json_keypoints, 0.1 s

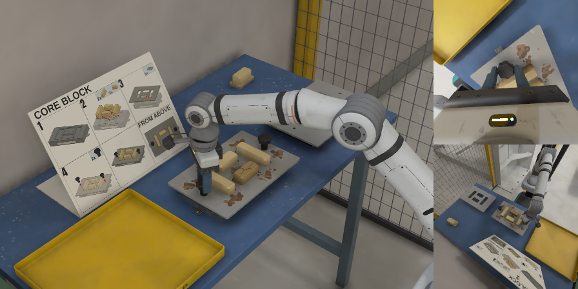R 706 141 84, 1 0 -100, 83 -57 1, 37. Base. Camera -79 1100 1124, 49 -64 -59, -79 -61 -1
{"arm": {"points": [705.5, 141.1, 204.1, 682.9, 156.6, 83.9, 729.7, 124.6, 84.4]}, "base": [0.0, 0.0, 0.000]}

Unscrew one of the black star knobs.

{"arm": {"points": [704.5, 141.8, 204.7, 695.5, 142.5, 84.7, 715.5, 141.3, 84.8]}, "base": [-0.1, 0.0, 0.000]}
